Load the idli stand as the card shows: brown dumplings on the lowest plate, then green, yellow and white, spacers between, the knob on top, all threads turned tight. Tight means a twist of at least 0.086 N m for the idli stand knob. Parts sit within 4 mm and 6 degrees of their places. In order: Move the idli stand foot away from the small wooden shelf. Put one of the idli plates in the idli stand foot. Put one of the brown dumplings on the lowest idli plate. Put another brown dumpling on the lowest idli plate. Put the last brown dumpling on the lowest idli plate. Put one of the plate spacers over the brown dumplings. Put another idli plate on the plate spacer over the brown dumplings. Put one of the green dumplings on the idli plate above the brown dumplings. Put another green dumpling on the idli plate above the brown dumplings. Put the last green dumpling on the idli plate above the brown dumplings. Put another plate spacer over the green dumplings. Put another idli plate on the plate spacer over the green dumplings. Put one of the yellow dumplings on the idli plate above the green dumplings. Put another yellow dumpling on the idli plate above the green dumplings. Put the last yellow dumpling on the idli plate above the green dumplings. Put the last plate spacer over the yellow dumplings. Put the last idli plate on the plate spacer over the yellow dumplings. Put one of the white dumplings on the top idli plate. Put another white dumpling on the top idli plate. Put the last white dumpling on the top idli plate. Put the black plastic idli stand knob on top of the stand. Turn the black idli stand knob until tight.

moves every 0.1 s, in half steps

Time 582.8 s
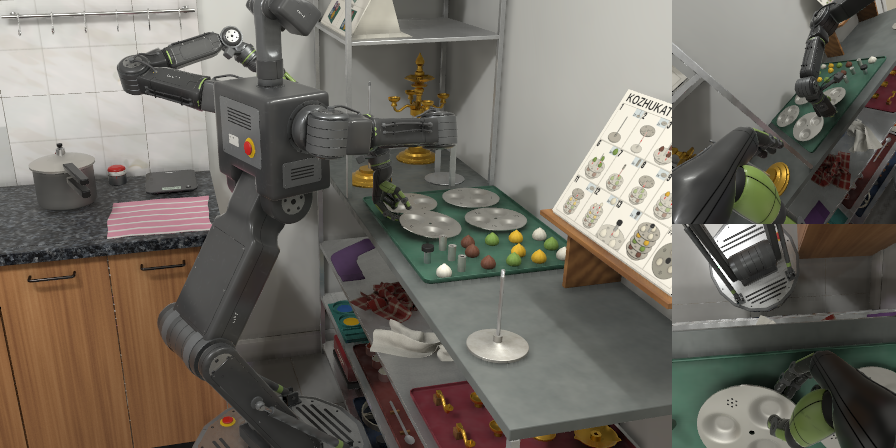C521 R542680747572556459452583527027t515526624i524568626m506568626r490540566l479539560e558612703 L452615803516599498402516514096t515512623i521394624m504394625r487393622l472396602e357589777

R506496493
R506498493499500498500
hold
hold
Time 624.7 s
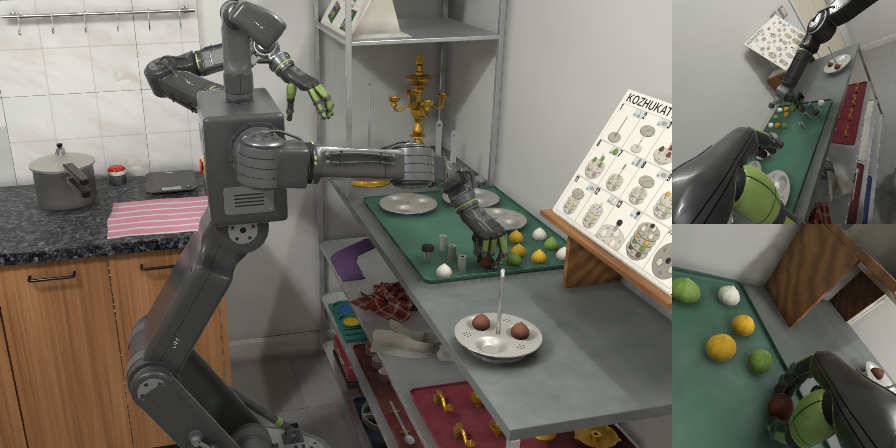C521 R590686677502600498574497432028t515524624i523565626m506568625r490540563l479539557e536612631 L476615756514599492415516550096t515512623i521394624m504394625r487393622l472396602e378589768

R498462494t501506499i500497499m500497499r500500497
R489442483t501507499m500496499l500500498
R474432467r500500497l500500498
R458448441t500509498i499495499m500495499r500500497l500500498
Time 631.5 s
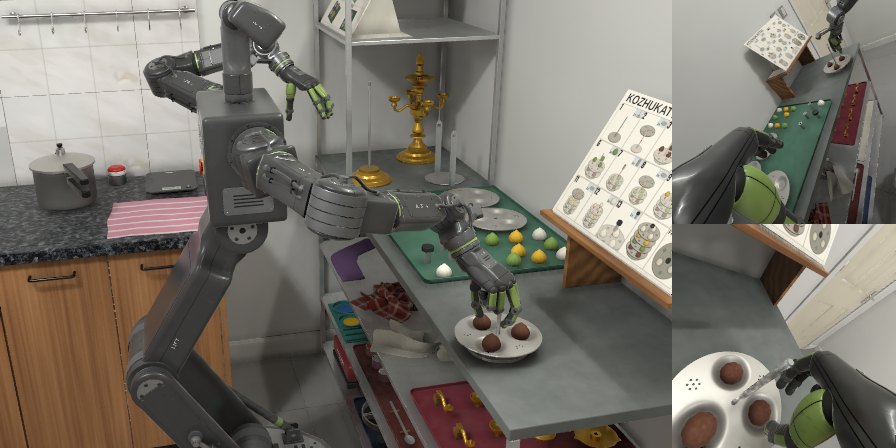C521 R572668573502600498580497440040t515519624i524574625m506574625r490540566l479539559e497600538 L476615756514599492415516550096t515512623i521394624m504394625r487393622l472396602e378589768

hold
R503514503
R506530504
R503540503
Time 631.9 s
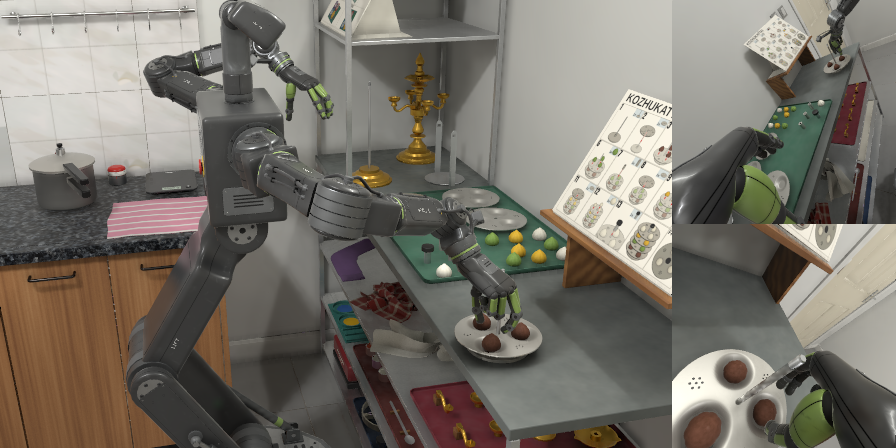C521 R573672574502600498580497440040t515519624i524574625m506574625r490540566l479539559e499600538 L476615756514599492415516550096t515512623i521394624m504394625r487393622l472396602e378589768

R503542501
R500538500
R500530500
R500516500
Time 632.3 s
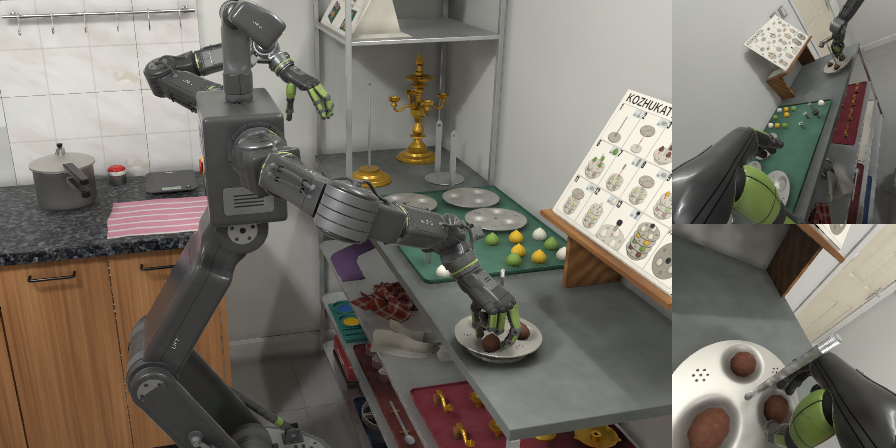C521 R573679574502600498580497440040t515519624i524574625m506574625r490540566l479539559e501602540 L476615756514599492415516550096t515512623i521394624m504394625r487393622l472396602e378589768

hold
R500500500
Rt500505500i500495500m500495500
hold
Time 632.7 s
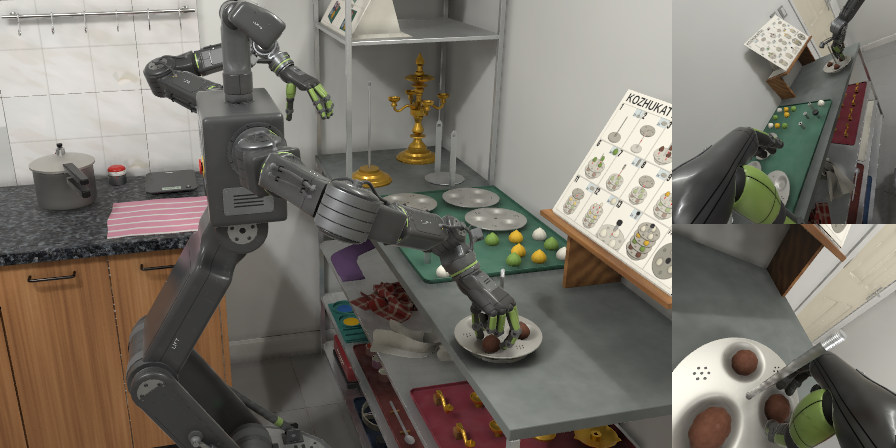C521 R573680574502600498580497440035t515521624i524571625m506572625r490540566l479539559e501602540 L476615756514599492415516550096t515512623i521394624m504394625r487393622l472396602e378589768

Rt500505500i500495500m500495500
Rt500501500i500499500m500499500
Rt500506499i500498499m500498499r500500498l500500499
Rr500500497l501500497
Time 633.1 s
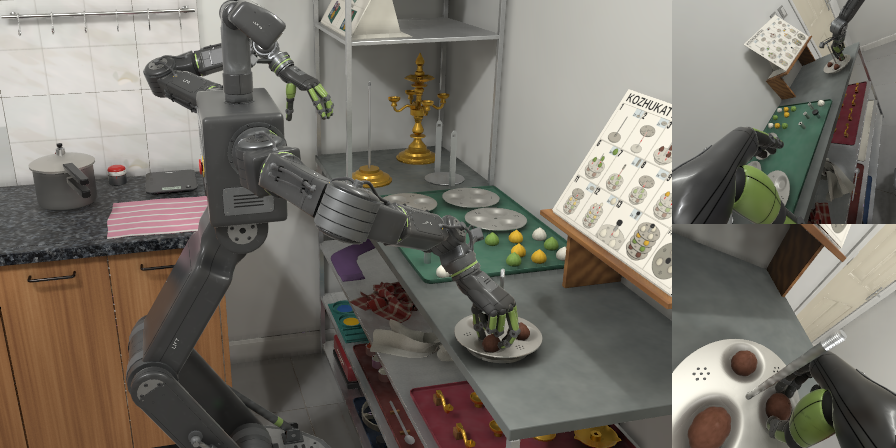C521 R573680574502600498580497440029t515525624i524568625m506569625r490540565l478539559e501602540 L476615756514599492415516550096t515512623i521394624m504394625r487393622l472396602e378589768

Ri500497500m500497500
R498496501m500497499r500500497
R497494499m500496499r500500497l500500498
R499498496t500505499i500498500m500496499
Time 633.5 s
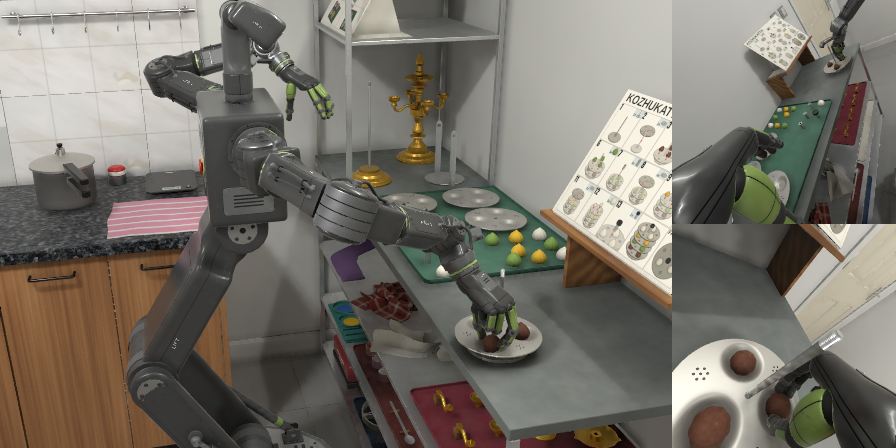C521 R573680573502600498580497440026t516526624i524567625m506568625r490540561l479539556e501602540 L476615756514599492415516550096t515512623i521394624m504394625r487393622l472396602e378589768

R503502497r500501498l500501498
R507502495i500498499r500501498
R511500496
R516498496r500501499
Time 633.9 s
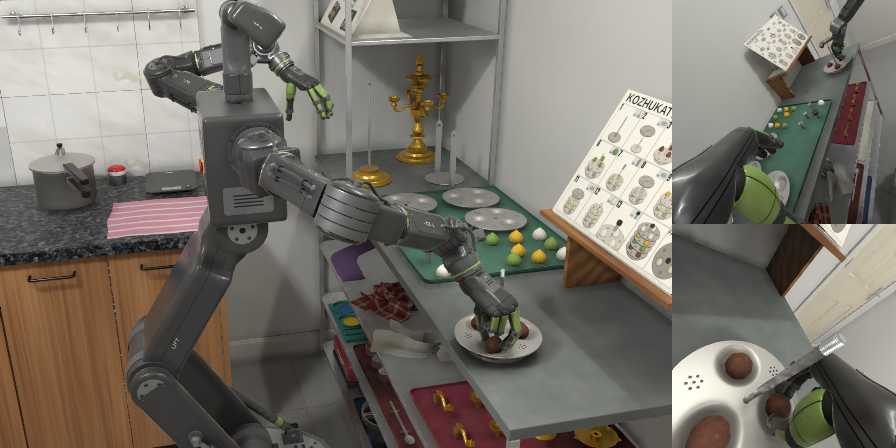C521 R574680573502600498580497440025t516526624i524566625m506567625r490541560l479540554e501602540 L476615756514599492415516550096t515512623i521394624m504394625r487393622l472396602e378589768

R514498497
R502500499
R490500502t500504499
Rt500501500i500499500m500499500
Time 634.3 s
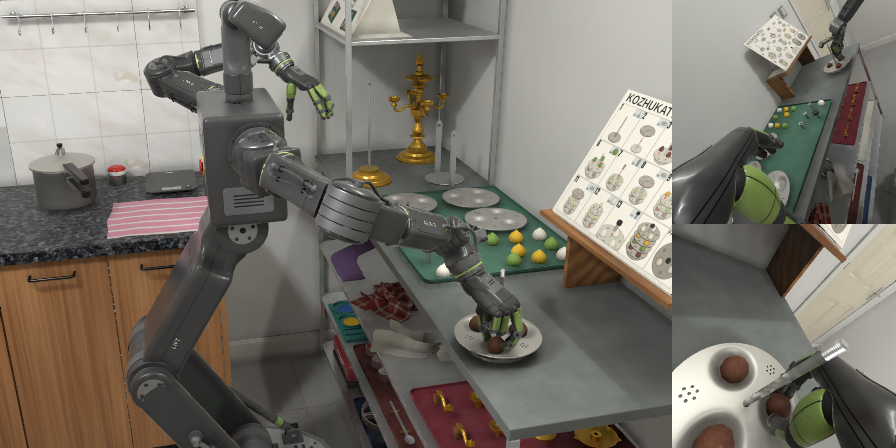C521 R575680572502600498580497440025t515527624i524566625m506567625r490541559l479540554e502602540 L476615756514599492415516550096t515512623i521394624m504394625r487393622l472396602e378589768

Rt500499500i500501500m500501500
Rt500496500i500503500m500503500
Rt500494500i500506500m500506500
Rt500494500i500506500m500506500r500500502l500500502
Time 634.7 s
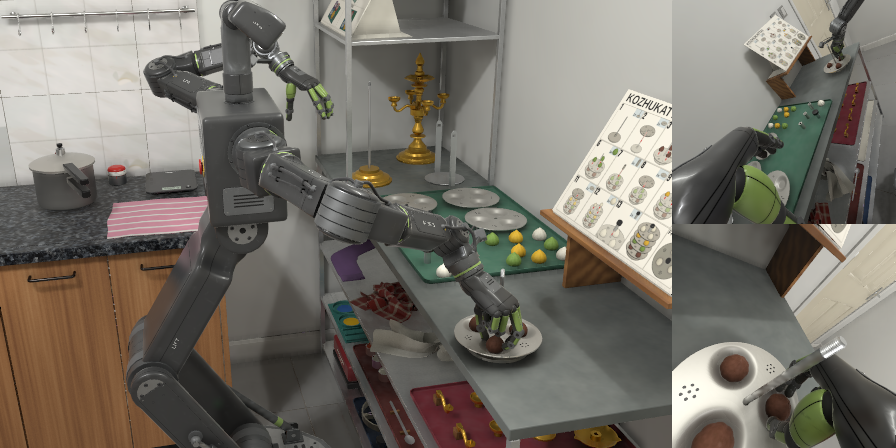C521 R574680572502600498580497440033t515523624i524570625m506572625r490541559l479540554e501602540 L476615756514599492415516550096t515512623i521394624m504394625r487393622l472396602e378589768

Ri500505500r500500503l500499504
Rt500496500r500500504
hold
Ri500501500r500500502l500500502
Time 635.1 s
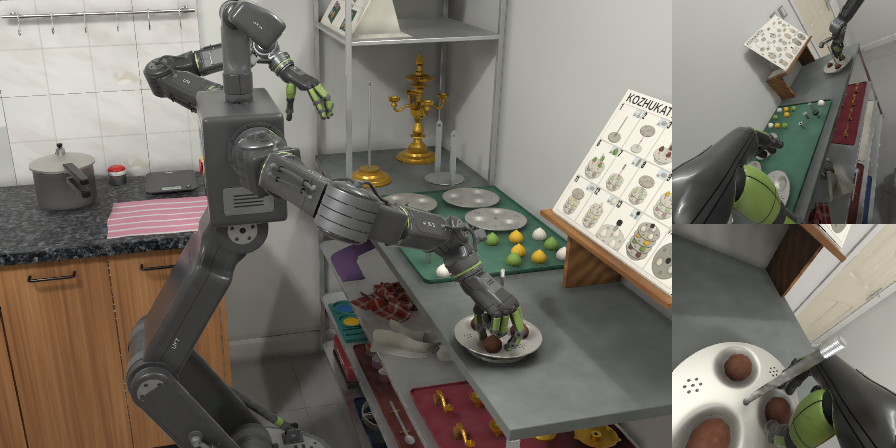C521 R574680572502600498580497440040t515519624i524573625m506574625r490541563l478539558e501602540 L476615756514599492415516550096t515512623i521394624m504394625r487393622l472396602e378589768

Rt499498501i500501501r500500502
hold
Rr500499501l501500501
Rr500499501
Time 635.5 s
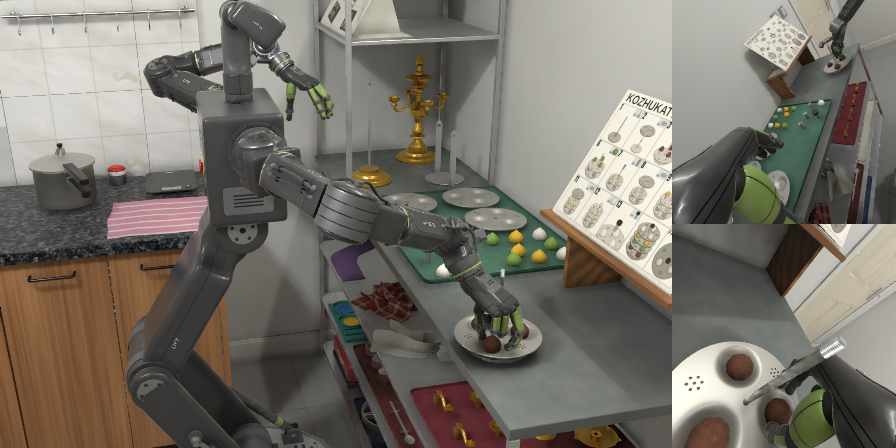C521 R574680572502600498580497440042t515518625i524574626m506574625r490541565l479539560e501602540 L476615756514599492415516550096t515512623i521394624m504394625r487393622l472396602e378589768

hold
R500496500
R500482500t500501500
R497462503t500502500i500498500
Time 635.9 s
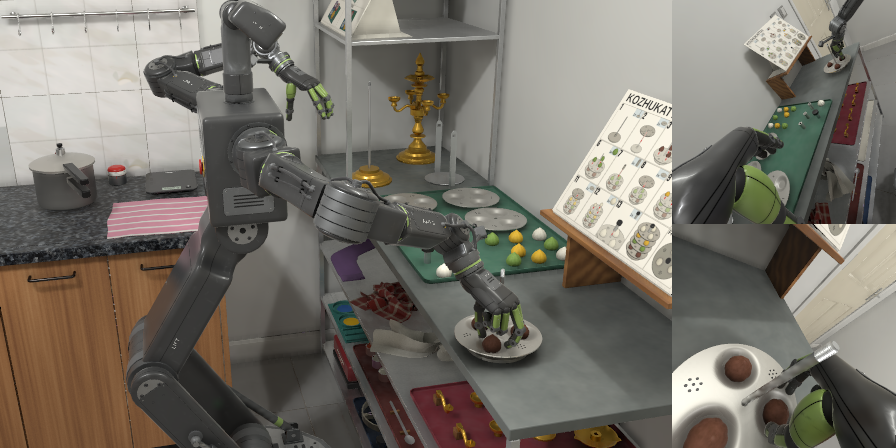C521 R574679572502600498580497440042t515518625i524574626m506574625r490540566l479539560e501602540 L476615756514599492415516550096t515512623i521394624m504394625r487393622l472396602e378589768

R488446513497502499500t501507499i500496500m500498500r500500499l500500499
R479442529497504499500t500502499i500499499m501500500r499500500l500500499
R481462561t500501500m500498500l500499500e526482518
R486488591500502500500i500501500r500500501l500500501
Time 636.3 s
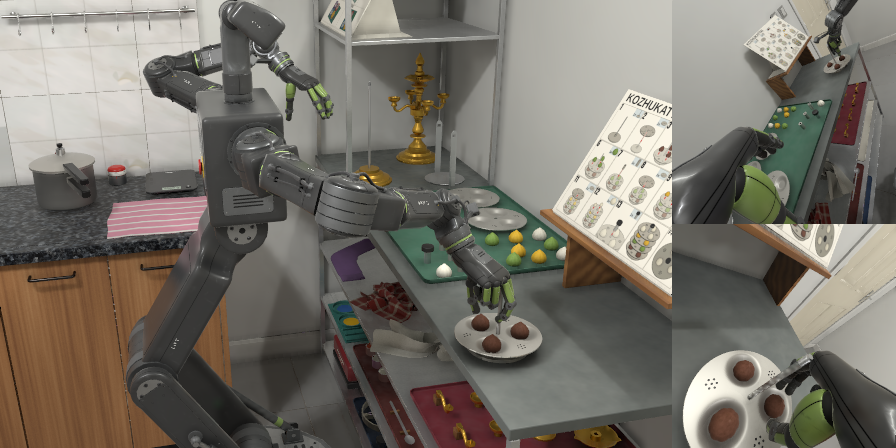C521 R571669579503600498579496438036t515522624i524572625m507574625r490540565l479539559e502600540 L476615756514599492415516550096t515512623i521394624m504394625r487393622l472396602e378589768

R492500606
R493502610500498500500
R494502612500486500500
R494502607500474500500i501499500e557492557
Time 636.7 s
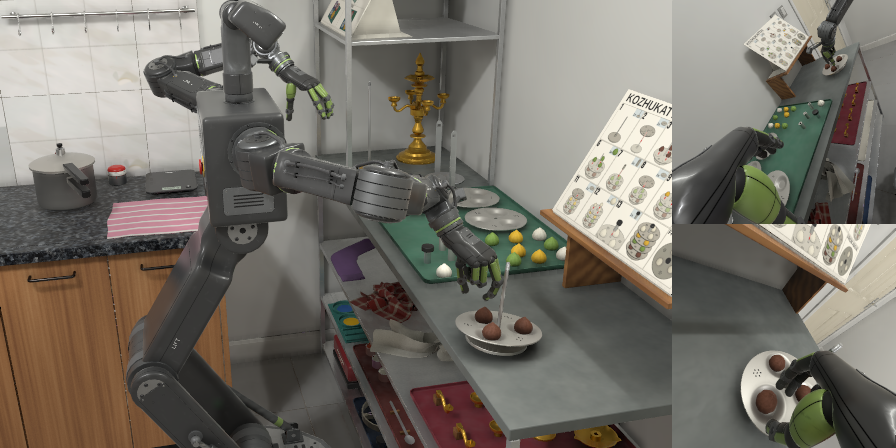C521 R569669605504600497582495443036t515521625i524572625m506572625r490540566l479539560e516599552 L476615756514599492415516550096t515512623i521394624m504394625r487393622l472396602e378589768

R494502605500468500500
R495500605500466500500
R494502605501468502500i499500500
R494500607502470499500e543496567
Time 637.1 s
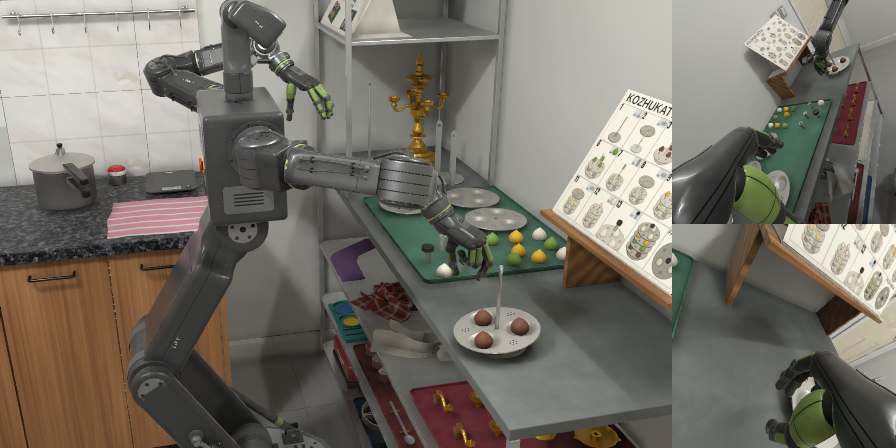C521 R568669625504600497592495462036t515521625i524572625m506572625r490540566l479539560e527598564 L476615756514599492415516550096t515512623i521394624m504394625r487393622l472396602e378589767

R494500605502472499500e540494570
R495500605500472500500e536500572
R496500607500474500500e533506579
R494502607502476499500e528506579
